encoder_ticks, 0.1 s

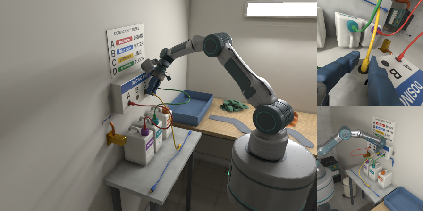R joints 25 46 68 40 72 -35, 710 -151 1196, 25 55 -79, -1 82 57, 28. Torso joints 327. Base. Camera 83 971 1712, 40 -81 -43, -90 -44 -1
2333,2570,2817,2499,2868,1645,28,327,0,0,2048

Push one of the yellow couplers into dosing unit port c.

2341,2560,2817,2494,2882,1646,28,327,0,0,2048
